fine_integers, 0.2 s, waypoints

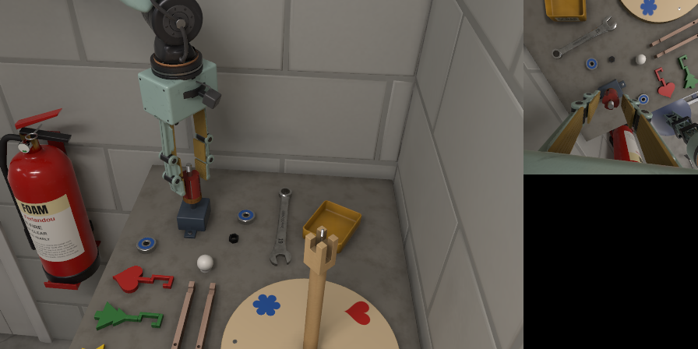R 691 399 127, 0 0 -100, -57 -82 0, 56. Base. Camera 924 -375 756, -9 78 -62, 99 11 0
69109,39881,12651,-29991,9287,-7,5608,0,0,0

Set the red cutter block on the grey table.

69096,39880,12628,-29996,9285,-3,1605,7,-20,0
